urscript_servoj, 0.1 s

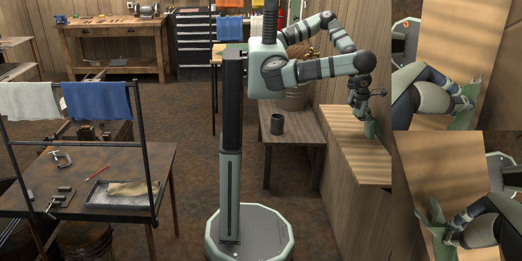R joints 107 18 67 101 62 -2 145, 511 -50 1013, 67 36 -65, -58 -30 -76, 0, tips 9 29 106, 19 41 105, 3 43 107, -11 38 102. L joints 117 13 51 103 46 -5 152, 522 51 1015, 70 -35 -62, 55 -28 79, 0, tips 16 -31 107, 17 -46 106, 1 -41 106, -10 -37 102. Torso joints 841. Base. Camera -79 -1496 1724, -12 87 -47, 99 11 -4
servoj([1.8590, 0.3126, 1.1650, 1.7614, 1.0828, -0.0350, 2.5342]) # right
rq_move(254) # right
set_thumb([0.009, 0.029, 0.106]) # right
set_index([0.019, 0.041, 0.105]) # right
set_middle([0.003, 0.043, 0.107]) # right
set_ring([-0.011, 0.038, 0.102]) # right
servoj([2.0336, 0.2210, 0.8890, 1.7920, 0.7991, -0.0920, 2.6499]) # left
rq_move(255) # left
set_thumb([0.016, -0.031, 0.107]) # left
set_index([0.017, -0.046, 0.106]) # left
set_middle([0.001, -0.041, 0.106]) # left
set_ring([-0.010, -0.037, 0.102]) # left
set_torso([0.841])
set_base([0.000, 0.000, 0.0000])

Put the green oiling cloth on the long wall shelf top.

servoj([1.8577, 0.3139, 1.1647, 1.7658, 1.0821, -0.0317, 2.5363]) # right
rq_move(255) # right
set_thumb([0.014, 0.051, 0.099]) # right
set_index([0.017, 0.031, 0.101]) # right
set_middle([0.004, 0.035, 0.103]) # right
set_ring([-0.010, 0.039, 0.102]) # right
servoj([2.0326, 0.2228, 0.8881, 1.7954, 0.7988, -0.0881, 2.6507]) # left
set_thumb([0.017, -0.067, 0.089]) # left
set_index([0.016, -0.024, 0.097]) # left
set_middle([0.005, -0.032, 0.101]) # left
set_ring([-0.010, -0.035, 0.101]) # left
set_base([0.000, 0.000, -0.0001])
